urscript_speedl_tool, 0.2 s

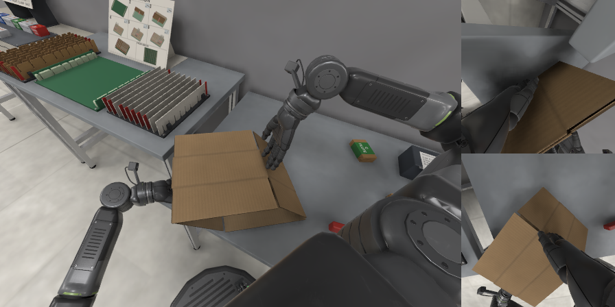R 60 347 325, -88 45 -17, 44 89 8, 33, tips 55 104 74, 27 143 96, 4 160 92, -17 144 98, -40 123 85. L -68 454 296, 83 -49 26, -47 -87 -14, 30, tips 56 -104 74, 27 -143 97, 4 -153 102, -18 -144 98, -40 -123 85. Base. Head -32 46. Camera 562, 4 77 64, 100 -5 0

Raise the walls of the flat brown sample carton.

speedl(in_tool([0.000, 0.000, 0.000, 0.00, 0.00, 0.00]), a=5) # right
rq_move(180) # right
set_thumb([0.000, 0.000, 0.000]) # right
set_index([0.000, 0.000, 0.000]) # right
set_middle([0.000, -0.050, 0.054]) # right
set_ring([0.000, 0.000, 0.000]) # right
set_little([0.000, 0.000, 0.000]) # right
speedl(in_tool([0.000, 0.000, 0.000, 0.00, 0.00, 0.00]), a=5) # left
rq_move(163) # left
set_thumb([0.000, 0.000, 0.000]) # left
set_index([0.000, 0.000, 0.000]) # left
set_middle([0.000, 0.000, 0.000]) # left
set_ring([0.000, 0.000, 0.000]) # left
set_little([0.000, 0.000, 0.000]) # left
set_base([0.000, 0.000, 0.00])
set_head([0.00, 0.00])
